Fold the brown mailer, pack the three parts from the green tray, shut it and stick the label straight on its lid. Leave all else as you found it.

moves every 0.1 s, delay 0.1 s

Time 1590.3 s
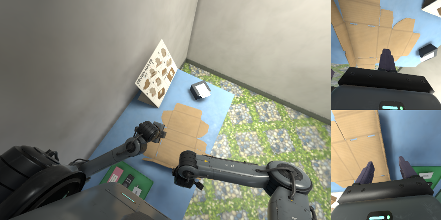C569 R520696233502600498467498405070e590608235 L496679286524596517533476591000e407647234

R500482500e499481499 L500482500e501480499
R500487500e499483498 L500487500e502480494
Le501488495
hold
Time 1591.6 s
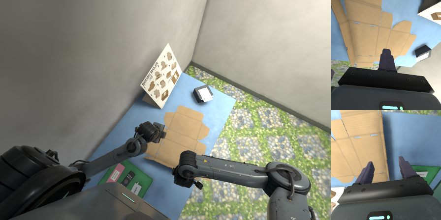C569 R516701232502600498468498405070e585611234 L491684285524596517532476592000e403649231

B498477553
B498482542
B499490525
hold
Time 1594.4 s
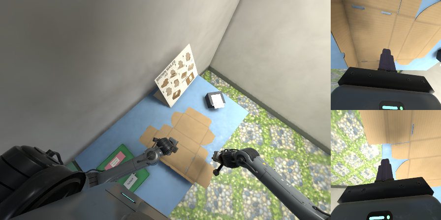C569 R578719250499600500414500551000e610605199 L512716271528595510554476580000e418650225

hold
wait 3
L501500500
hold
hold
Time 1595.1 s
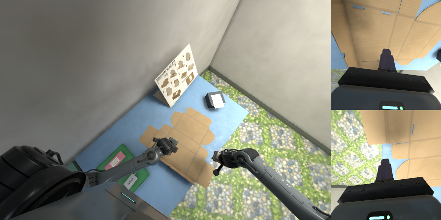C569 R578719250500600500414500550000e610605199 L512716271528596510554476580000e418650225

hold
Re499503498
Re496511491
Re493518484
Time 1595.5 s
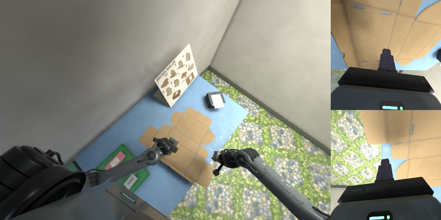C569 R578719251500600500413499550000e610606199 L513716271528595510554476580000e418650225

Re492520483
Re491519484
Re489520484
Re487520485
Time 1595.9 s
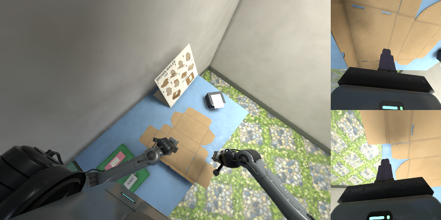C569 R578719250499600500413499550000e606614192 L513716271528595510554476580000e418650225

R499500500e486520486
Re485520487
Re484520488
Re483519489
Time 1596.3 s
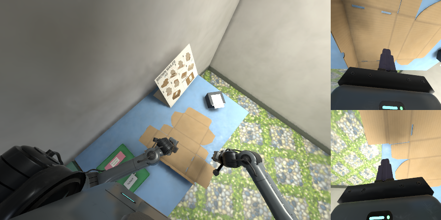C569 R578719251499600500413499550000e600623185 L513716271528596510554476580000e418650225

Re481519490
Re479520490
Re477520491
Re475519493
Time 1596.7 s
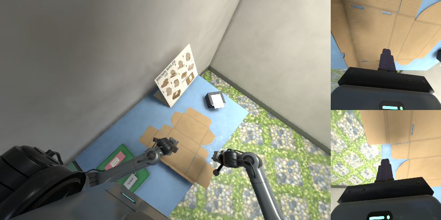C569 R578719250499600500413499550000e592631180 L513716271528596510554476580000e418650225

Re474519494
Re473518496
Re471517497
Re469516499
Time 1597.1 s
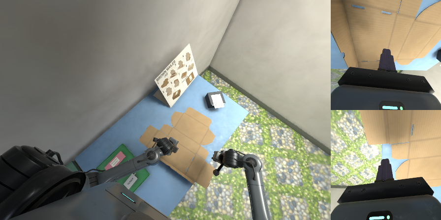C569 R578719250499600500413499550000e581639177 L513716271528596510554476580000e418650225

Re469516501
Re468514502
Re469512503
hold
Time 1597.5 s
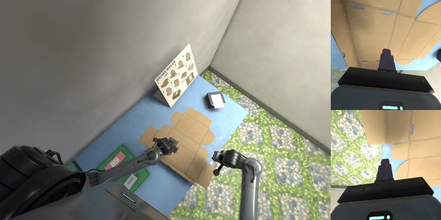C569 R578719250499600500413499550000e567646177 L513716271528596510554476580000e418650225

Re493502501
R502500500
hold
hold
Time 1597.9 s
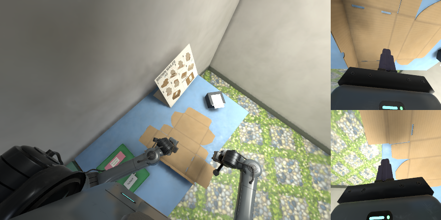C569 R578719250499600500413499550000e562648177 L513716271528596510554476580000e418650225

hold
Le494501511
Le489502521
Le489502524
L500500501e491501523
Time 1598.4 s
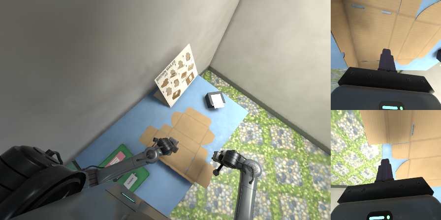C569 R578719250500600500413500550000e562648177 L513716271528596510554476580000e415650230

Le492500523
R500500500 Le493500522
R499507501 L503507499496501499500e502501506
R498517501 L507517497491501496500e517502483
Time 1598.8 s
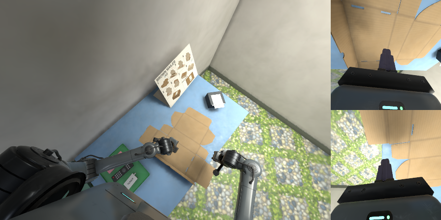C569 R578719250500600500413499550000e562648177 L513716271528596510554476581000e411650240

R498528501 L511530494485502493500
R497538502500500499500 L513540492479503491500
R498539503500500499500 L514541492478503491500
R500534501 L513536493481502491500
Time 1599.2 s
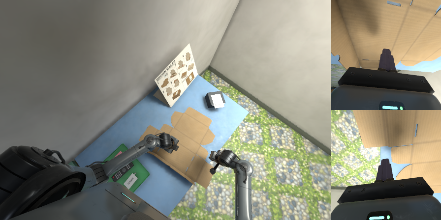C569 R576731251500600499414500550000e566647176 L517729269536593489555489583000e425651232

R500525501 L508527495488501494500
R499517500 L502517497
R499510499 L498511499
R500506500 L497508499
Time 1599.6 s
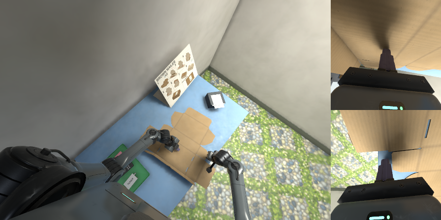C569 R576743251500600499413500550000e568646178 L521741267544585471556500583000e437652238

L496507500
L495510499500500501500
L494512499
L494513499
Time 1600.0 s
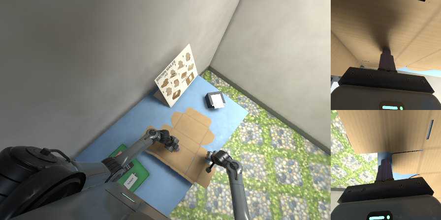C569 R579744248500600500414500551000e570645175 L524741264545584470557499582000e439651237

hold
hold
L493513498
R499501501 L492513496
R498501502
